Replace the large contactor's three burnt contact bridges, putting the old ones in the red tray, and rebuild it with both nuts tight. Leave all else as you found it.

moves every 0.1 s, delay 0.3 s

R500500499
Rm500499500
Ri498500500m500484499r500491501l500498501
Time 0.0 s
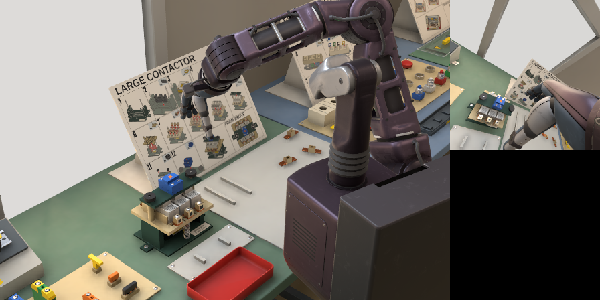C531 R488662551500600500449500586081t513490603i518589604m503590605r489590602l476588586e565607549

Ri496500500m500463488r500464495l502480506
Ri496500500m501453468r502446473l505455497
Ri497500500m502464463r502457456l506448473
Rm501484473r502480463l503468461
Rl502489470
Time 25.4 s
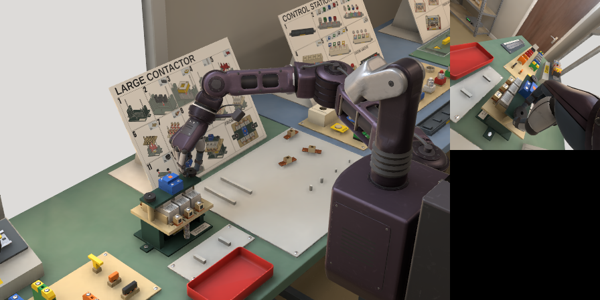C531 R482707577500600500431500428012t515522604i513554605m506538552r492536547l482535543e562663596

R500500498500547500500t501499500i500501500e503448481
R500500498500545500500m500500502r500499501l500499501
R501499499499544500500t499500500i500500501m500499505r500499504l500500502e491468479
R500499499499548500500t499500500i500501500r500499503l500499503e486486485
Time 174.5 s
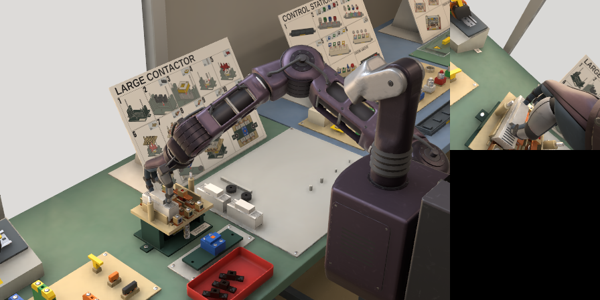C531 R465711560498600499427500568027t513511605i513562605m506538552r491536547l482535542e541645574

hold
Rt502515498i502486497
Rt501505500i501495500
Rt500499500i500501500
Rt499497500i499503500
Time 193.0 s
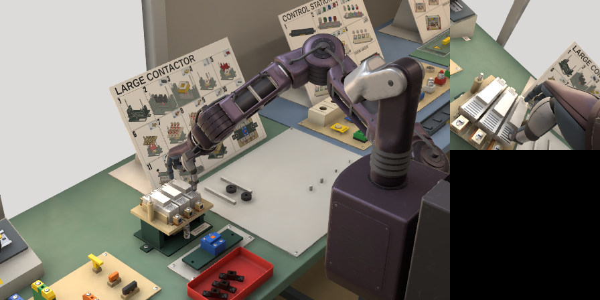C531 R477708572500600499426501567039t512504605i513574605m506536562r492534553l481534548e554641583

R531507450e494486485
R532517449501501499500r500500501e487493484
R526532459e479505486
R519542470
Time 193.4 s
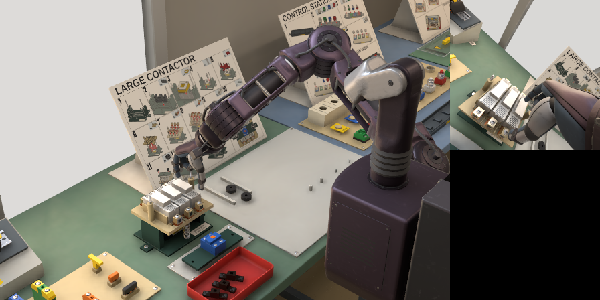C531 R485705560499600499427500568039t512504605i513574605m506536562r492534555l482534549e554635579

R510540484500500499500l501499501
R504530493
R501517497
R501507498
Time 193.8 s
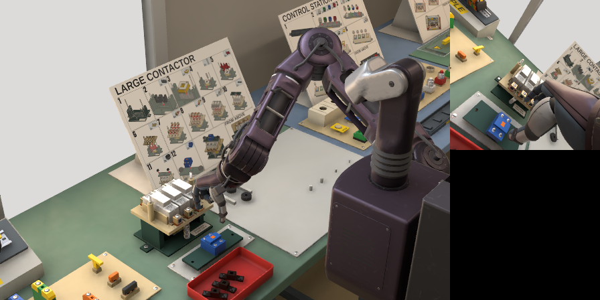C531 R494718546500600500427500569039t512504605i513574605m506536562r492534556l482534549e546640575

hold
hold
hold
R499507500
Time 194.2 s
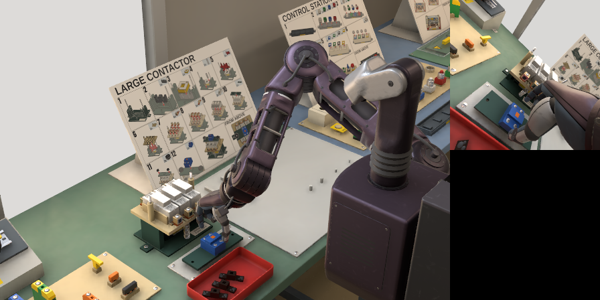C531 R495725545500600500427500569039t512504605i513574605m506536562r492534556l482533550e543643575

R499514500500500501500t500505500i500495500
R500518499t500501500i500499500
R500516499t500506500i500494500m500500499r500500499l500500499
R500510499t500503500m499500500r500500499l500500499
Rt500508500r500501500l500501500
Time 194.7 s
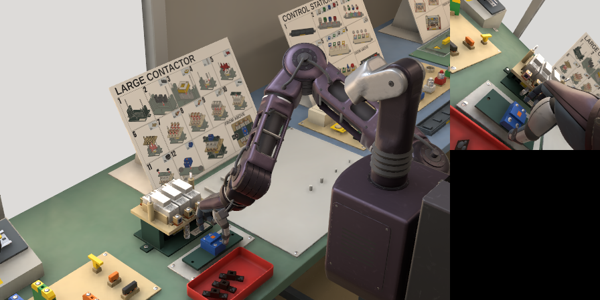C531 R495727545500600500427500569037t512505605i513573605m506536562r492534556l482533550e542645576

Rt500503500i500495500r500500501l500500501
Rt500504500i500495500
Rt500504499i500495499r500500499
Rt501513498i501488498m501500498r500500498l500500498
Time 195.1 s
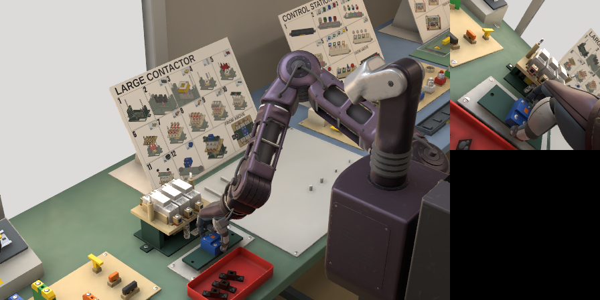C531 R494732545500600500427500569028t512512605i513568605m505536562r492534555l482533550e541649576

Rt502520496i502481496m501500497r500500497l501500498
Rt501520496i502480496
Rt502522495i503478495m500500497r500500498l501500498
Rm500500497r500500498
Rr500500498l500500498
Rm500500497r500500498l500500498
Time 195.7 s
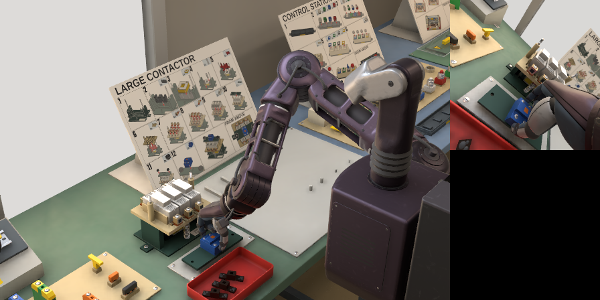C531 R494732545500600500427500569025t513514604i512564605m506536559r492534553l483533548e541649576

R500495499e501493497
R500487499m500500497r500500498l500500498
R499472500
R496456503
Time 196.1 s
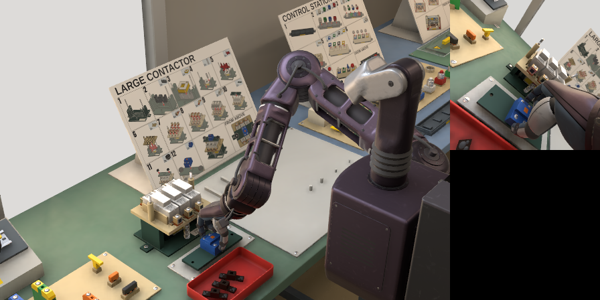C531 R494732545500600500427500569024t513514604i514565605m506536556r492533551l482533546e541649576

R490446508i501479495m500501499r500501498l500501499
R482444515500499500500e525471501
R472450524e519480501
R462460532500499500500t501520496i502480496r500501499l500501499e509493503
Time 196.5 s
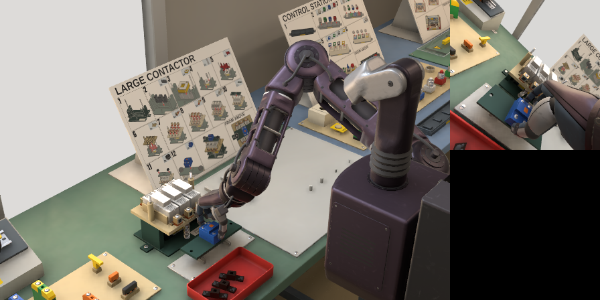C531 R493719546499600500427500569024t513514604i514565605m506536553r492533549l482533544e547638576

R459473535t501519496i502481496e499504503
R462485533500499500500t501518496i502482496e493510502
R471495525t501516497i502483497r499501499
R484504514t501515497i503484497
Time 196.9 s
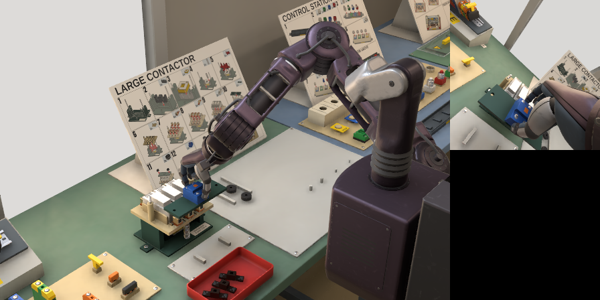C531 R484702555500600500427500568025t513514604i512565605m506537553r492534548l482534544e552633576

R493508504
R498505500r500501500
Rt501518497i502482496
Rt501521496i502479495
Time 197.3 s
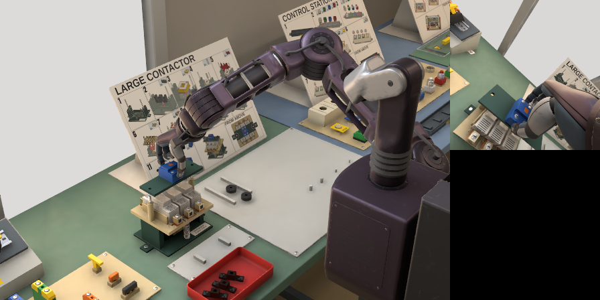C531 R472699566500600499426501567025t513514604i513565605m506537553r491536547l482535543e549638577

Ri502478495
Rt502522495
hold
Rt502521495i502479495
